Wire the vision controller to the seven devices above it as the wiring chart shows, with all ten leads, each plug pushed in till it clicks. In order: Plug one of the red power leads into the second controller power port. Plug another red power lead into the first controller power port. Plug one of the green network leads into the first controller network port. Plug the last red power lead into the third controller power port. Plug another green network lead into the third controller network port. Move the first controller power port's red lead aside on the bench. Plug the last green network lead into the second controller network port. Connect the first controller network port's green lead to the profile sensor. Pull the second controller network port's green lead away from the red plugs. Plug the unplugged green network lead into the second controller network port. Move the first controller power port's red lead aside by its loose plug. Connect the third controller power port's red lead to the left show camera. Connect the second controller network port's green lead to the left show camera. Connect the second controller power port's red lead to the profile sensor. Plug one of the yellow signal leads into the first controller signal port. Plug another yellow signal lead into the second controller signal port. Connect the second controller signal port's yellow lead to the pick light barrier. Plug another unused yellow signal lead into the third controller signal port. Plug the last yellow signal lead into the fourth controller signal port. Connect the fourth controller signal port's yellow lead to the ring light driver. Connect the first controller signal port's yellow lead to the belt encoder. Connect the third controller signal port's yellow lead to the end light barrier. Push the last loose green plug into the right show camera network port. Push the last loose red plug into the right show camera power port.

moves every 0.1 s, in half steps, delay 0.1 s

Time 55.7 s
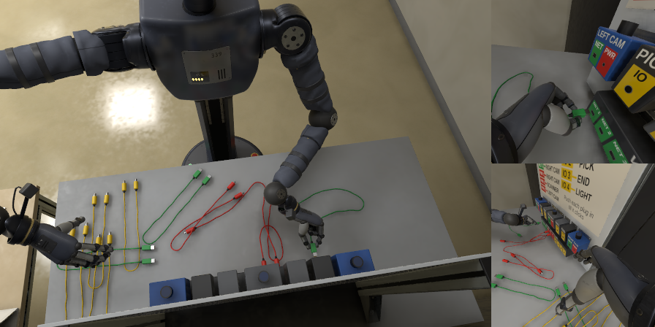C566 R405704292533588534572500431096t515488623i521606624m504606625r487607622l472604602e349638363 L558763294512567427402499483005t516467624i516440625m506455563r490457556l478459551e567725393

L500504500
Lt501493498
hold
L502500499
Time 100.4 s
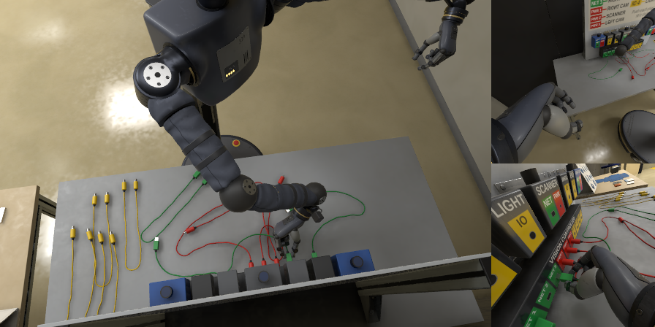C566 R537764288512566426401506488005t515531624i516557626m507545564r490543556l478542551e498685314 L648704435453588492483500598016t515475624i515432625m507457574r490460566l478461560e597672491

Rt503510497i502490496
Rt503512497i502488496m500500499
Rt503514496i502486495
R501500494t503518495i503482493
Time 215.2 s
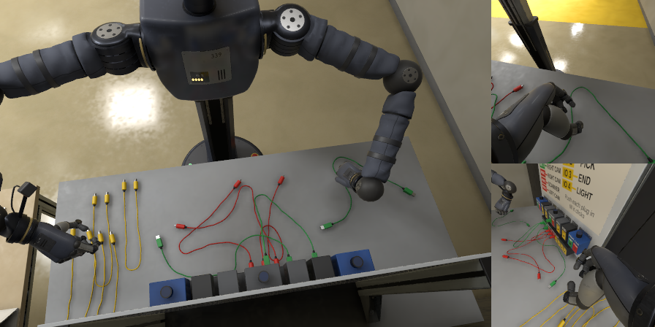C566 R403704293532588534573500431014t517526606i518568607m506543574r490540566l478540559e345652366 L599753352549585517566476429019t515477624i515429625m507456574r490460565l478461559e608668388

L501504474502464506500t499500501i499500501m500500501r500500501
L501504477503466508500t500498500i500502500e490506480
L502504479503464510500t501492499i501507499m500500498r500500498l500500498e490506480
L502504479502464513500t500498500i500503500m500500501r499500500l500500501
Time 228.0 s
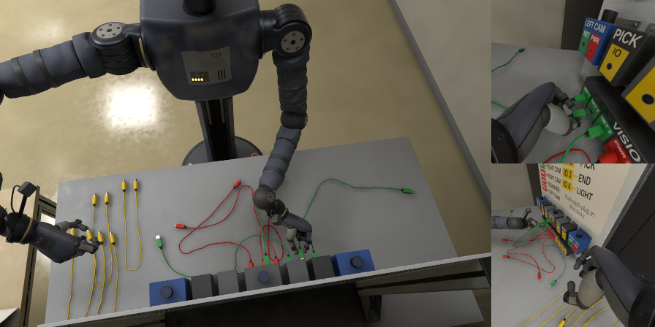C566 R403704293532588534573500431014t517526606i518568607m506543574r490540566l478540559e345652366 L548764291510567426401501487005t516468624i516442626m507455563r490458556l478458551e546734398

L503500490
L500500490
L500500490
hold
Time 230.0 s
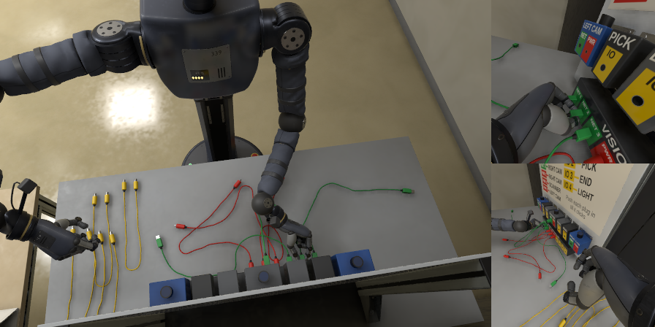C566 R403704294532589534573500431014t517526606i518568607m506543574r490540566l478540559e345652366 L548764285512556418401501486002t513465623i516441626m507455563r490457556l478458551e544733395

L503502498
hold
hold
hold
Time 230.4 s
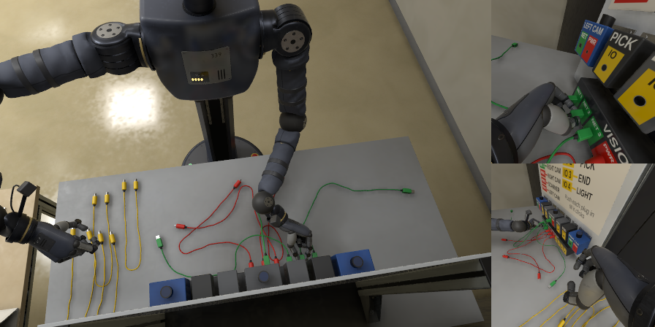C566 R403704293532588534573500431014t517526606i518568607m506543574r490540566l478540559e345652366 L548764286511556418401501487002t513465623i516441626m507455563r490457556l478458551e544734396

R517520503500490500500 Lt506467484r500500499
R533538508500480500500t500503499i500497499m500500499r500500499 Lt504476490i505528487m500500502r500501501l500500501
R536542508500472503500t500501500i499500500m501500500r500501500 L502502493t503494498i502508496m500500504r500502506l501503503
R531538509500468503500t500503499i500497499m500500499r500500499 Lt502508501i500493499m500503508r500501506l501502507
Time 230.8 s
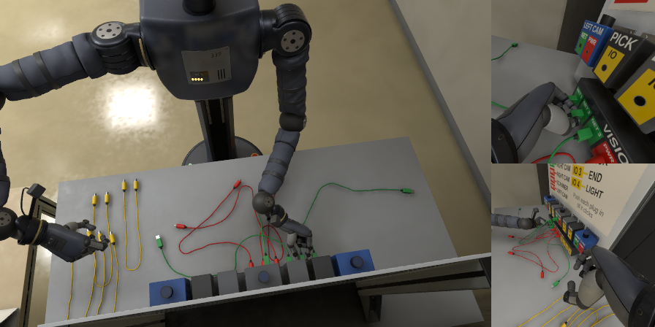C566 R408710295527589538581500442012t517528606i517566607m506543574r490540566l478540559e348653361 L548764286511556418401501487003t513466623i516441626m507455565r490458558l478459552e544734396

R530536510498464501500t500500501i500500501m500500501r500500501 Lt502510501i499490499m499501509r500501504
R529534509498462501500t500499500 Lt501510501i498490500r500500502l500500504
R529532509498464504500 Lt500505500i499495500r500500502e508498497
R528530512498464504500 L502500503m500500501r500500502l500500502
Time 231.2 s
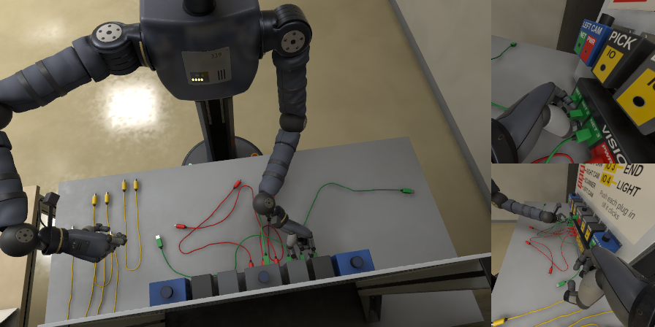C566 R414718298514590542594501466012t517527606i517566608m506543574r490540566l478540559e354656352 L548764285511556418401501487014t516473624i515433625m506456573r490459563l478461558e545733396

R528530512498464504500e532502459 L502494516i499497501m500500501r500500502
R529530509496464505500 L501488532t499502501i499496501
R527528510496462505500 L511484549t499500501r500501501
R525528511496464505500 L524480564t500499500i500501500r500501501
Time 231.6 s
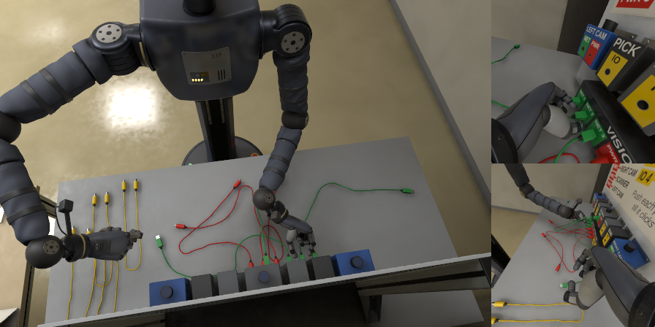C566 R419724299501591542599504490013t517527606i517567608m506543574r490540566l478540559e359656346 L549762289511556418401501487018t515476625i515430626m506456574r490459565l478461560e546734399

R525526511496464505500 L542482574
R525526511496464505500 L552484578e553492575
R525526511496464505500 L543480580e551486577
R525526511495462504500 L523472579e536486573
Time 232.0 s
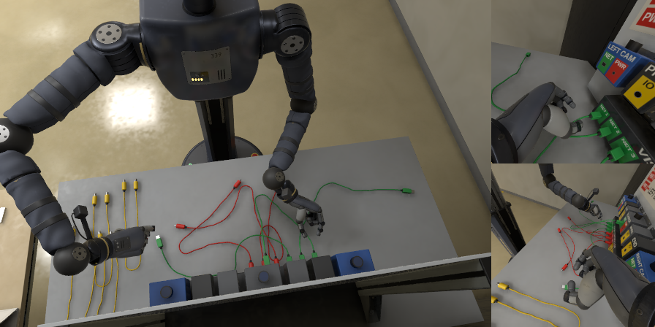C566 R425731302484591537597508521013t517527606i517567608m506543574r490540566l478540559e369659337 L559757308511556418401501487016t515475624i515431626m506456574r490460566l478461560e558733419

R523526511495462504500 L480470567e505494554
R521526512497464502500 L439472555e476506535
R520528510497464502500 L417484549e459510525
R520528510497464502500 L414500548e454510526
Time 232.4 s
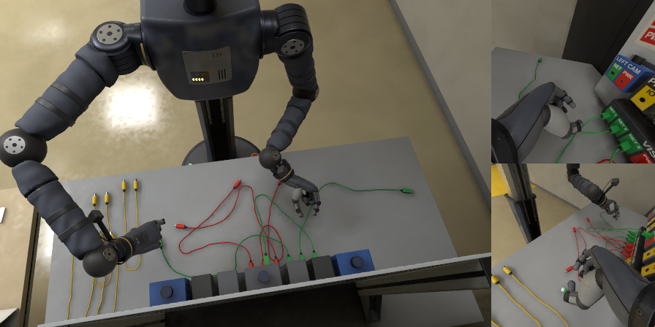C566 R429737304473592528587511548013t517527606i517567608m506543574r490540566l478540559e377661331 L549752322511556418401501487016t515475624i515431626m506456574r490460566l478461560e555733428

R523524511498464501500 L420522546e453508527
R524524512498462501500 L430542544e457506526
R524526512497462500500 L444550536e467502519
R524526512500464500500 L457550526e477502512
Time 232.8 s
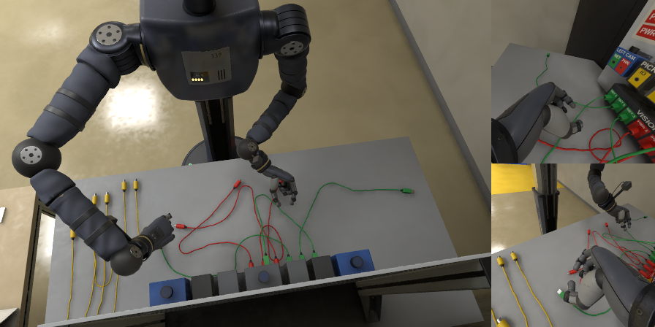C566 R434743306465592518570512570013t517527606i517567608m506543574r490540566l478540559e385664327 L533759331512556418401501487016t515475624i515431626m506456574r490460566l478461560e546734434

R523526511500464500500 L477532512
R523526508500464500500e544510485 L492510503
R524526509503464500500e547510486 L500500500
R523528511504462499500e549516486
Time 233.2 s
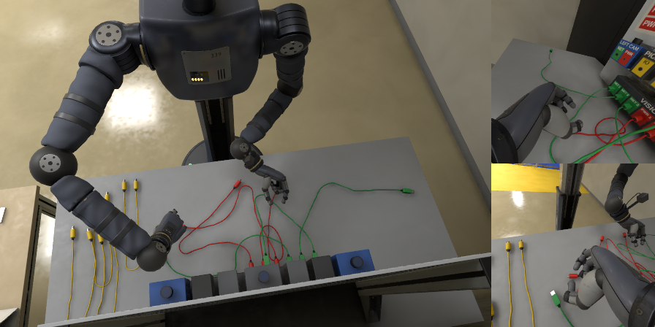C566 R439748308462592509548512587013t517527606i517567608m506543574r490540566l478540559e395666324 L530763333511556418401501487016t515475624i515431626m506456574r490460566l478461560e544734435

R523528511506462501500
R523526508506464501500
R523528511507464500500
R524526509508464501500
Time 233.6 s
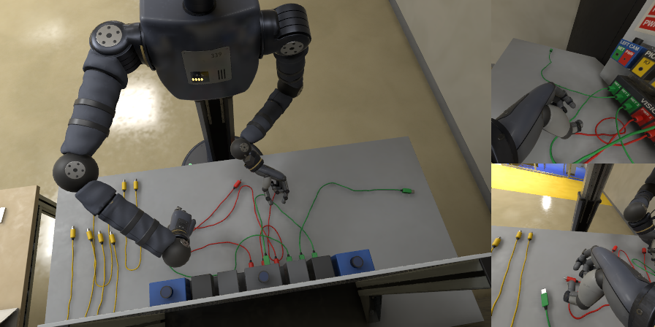C566 R443754309460592503524508597013t517527606i517567608m506543574r490540566l478540559e403670322 L530763333511556418401501487016t515475624i515431626m506456574r490460566l478461560e544734435

R524528509508464504500
R523532508507466502500
R523542508507472502500e560526504
R520548507505480504500
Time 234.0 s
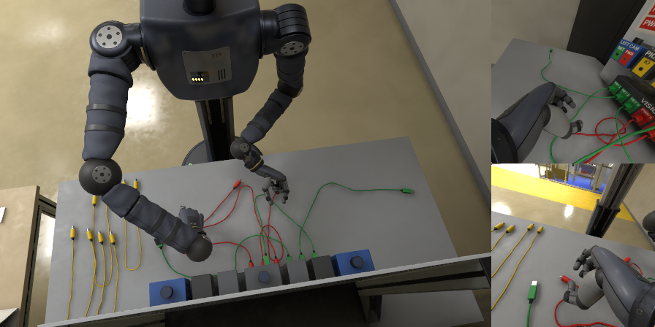C566 R449762311458591497496501600013t517527606i517567608m506543574r490540566l478540559e419677322 L530763333511556418401501487016t515475624i515431626m506456574r490460566l478461560e544734435

R514544505501488502500
R504534502
R500518500
hold
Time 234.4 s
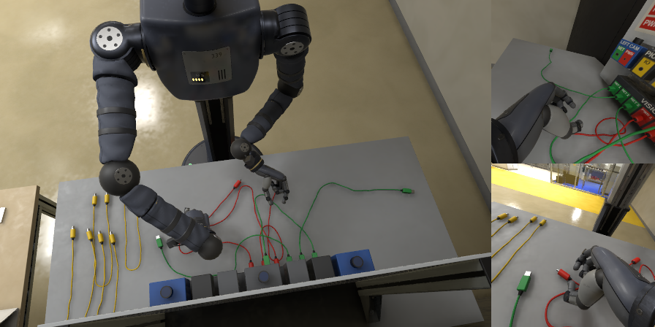C566 R450770312458591496491500600013t517527606i517567608m506543574r490540566l478540559e424682324 L530763333511556418401501487016t515475624i515431626m506456574r490460566l478461560e544734435

R500500500
hold
hold
Lt500504501i500495501
R498500501 Lt499515502i499483502
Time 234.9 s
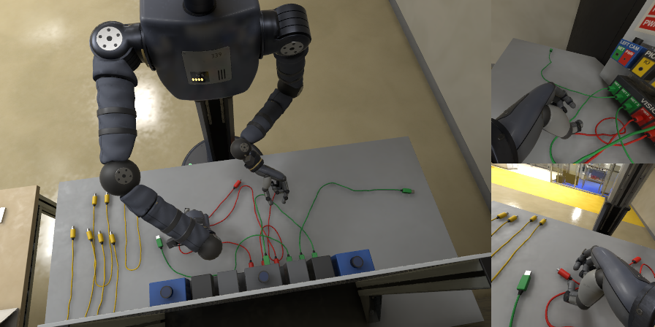C566 R450770312458591496491500600013t517527606i517567608m506543574r490540566l478540559e424682324 L530763333511556418401501487016t515475624i515431626m506456574r490460566l478461560e544734435

Lt500527501i500471500
Lt500531498i500471497
Lt501523497i501481496
hold
